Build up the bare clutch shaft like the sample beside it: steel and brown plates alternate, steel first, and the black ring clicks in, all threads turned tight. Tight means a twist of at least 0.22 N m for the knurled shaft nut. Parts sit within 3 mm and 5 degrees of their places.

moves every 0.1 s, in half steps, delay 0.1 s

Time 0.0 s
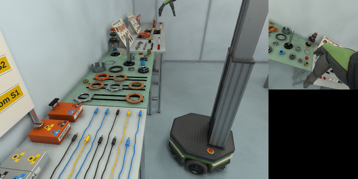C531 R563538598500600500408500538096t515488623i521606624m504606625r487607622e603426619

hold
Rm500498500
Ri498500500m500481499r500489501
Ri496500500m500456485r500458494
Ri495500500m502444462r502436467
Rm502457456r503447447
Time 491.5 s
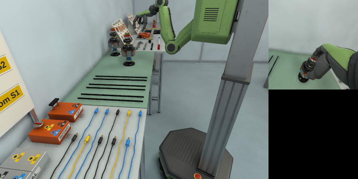C531 R504553547469595497422476558054t515512624i523581625m506582625r490540566e561579516

hold
hold
hold
hold
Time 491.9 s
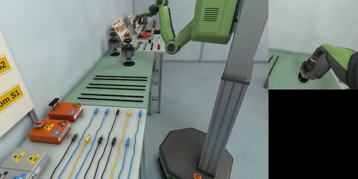C531 R504553547469595497422476558054t515512624i523581625m506582625r490540566e561579516

hold
hold
hold
hold
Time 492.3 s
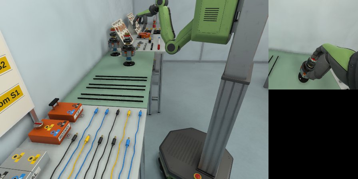C531 R504553547469595497422476558054t515512624i523581625m506582625r490540566e561579516

done
